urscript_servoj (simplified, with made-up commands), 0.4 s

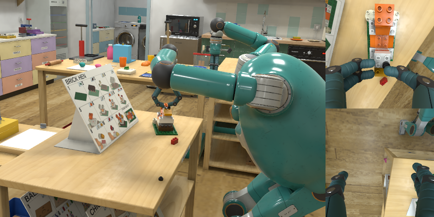R joints 129 145 -72 130 117 -108 -72, 248 -461 944, 0 1 -100, 0 100 1, 126, tips 0 -75 146, 12 74 147, -12 74 147. L joints 125 21 -69 85 -88 97 -75, 441 -127 836, 0 -1 -100, -97 -24 0, 15, tips 0 16 127, 12 -16 131, -12 -17 131. Torso joints 309. Base. Camera 286 1335 1251, 11 -95 -28, -99 -13 5
right: servoj([2.2563, 2.5241, -1.2600, 2.2644, 2.0501, -1.8774, -1.2549])
right: rq_move(0)
right: set_thumb([0.000, -0.075, 0.146])
right: set_index([0.012, 0.074, 0.147])
right: set_middle([-0.012, 0.074, 0.147])
left: servoj([2.1872, 0.3710, -1.2003, 1.4848, -1.5293, 1.6849, -1.3029])
left: rq_move(224)
left: set_thumb([0.000, 0.016, 0.127])
left: set_index([0.012, -0.016, 0.131])
left: set_middle([-0.012, -0.017, 0.131])
set_torso([0.309])
set_base([0.000, 0.000, 0.0000])

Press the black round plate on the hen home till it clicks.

right: servoj([2.2566, 2.5242, -1.2591, 2.2641, 2.0506, -1.8781, -1.2548])
left: servoj([2.1981, 0.3772, -1.1951, 1.4761, -1.5218, 1.6952, -1.3124])
left: rq_move(215)
left: set_thumb([0.000, 0.020, 0.132])
left: set_index([0.012, -0.015, 0.131])
set_base([0.000, 0.000, -0.0002])
